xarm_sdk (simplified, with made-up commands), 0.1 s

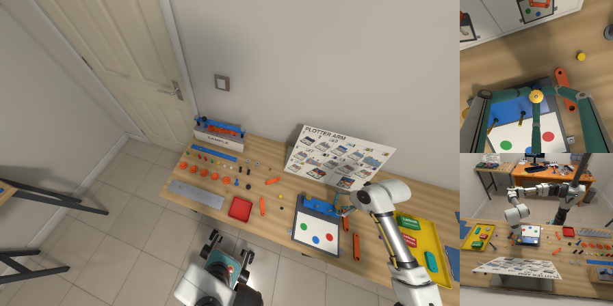R 629 -389 859, 0 1 -100, -63 -78 -1, 21, tips 0 -17 198, 14 9 199, -16 9 198. Base. Camera 243 22 1677, 44 24 -87, 47 -88 -1
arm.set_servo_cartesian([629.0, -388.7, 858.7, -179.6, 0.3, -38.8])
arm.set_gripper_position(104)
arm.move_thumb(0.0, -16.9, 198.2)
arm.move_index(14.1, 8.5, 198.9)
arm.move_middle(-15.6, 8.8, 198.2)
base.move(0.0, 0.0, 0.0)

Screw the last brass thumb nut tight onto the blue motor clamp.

arm.set_servo_cartesian([629.0, -388.0, 860.2, -179.5, 0.3, -39.1])
arm.set_gripper_position(31)
arm.move_thumb(0.0, -4.0, 194.4)
arm.move_index(-3.8, -1.6, 191.9)
arm.move_middle(0.5, -1.2, 192.2)
base.move(0.1, -0.1, 0.0)
